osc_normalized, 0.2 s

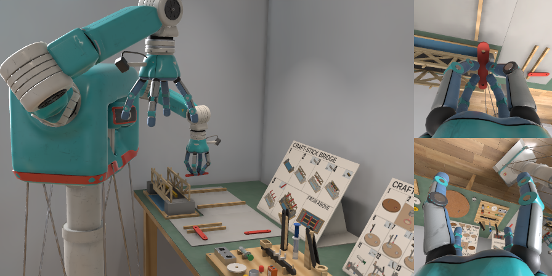R 309 -370 480, 0 0 -100, 0 100 0, 126, tips 0 -73 123, 72 0 123, 0 72 123, -72 0 123. L 268 464 156, -1 2 -100, 99 -13 -1, 20, tips 0 16 123, 17 0 123, 0 -18 123, -17 0 123. Base. Camera 541 -1416 633, -12 98 -18, 99 13 2

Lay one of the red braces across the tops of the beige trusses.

[-0.002, 0.000, 0.001, 0.000, 0.000, 0.000, -1.00, 0.000, 0.000, 0.000, 0.000, 0.000, 0.000, 0.000, 0.000, 0.000, 0.000, 0.000, 0.000, -0.168, 0.108, -0.013, -0.011, 0.008, -0.054, 0.91, 0.000, 0.000, 0.000, 0.000, 0.000, 0.000, 0.000, 0.000, 0.000, 0.000, 0.000, 0.000, 0.000, 0.000, 0.000]
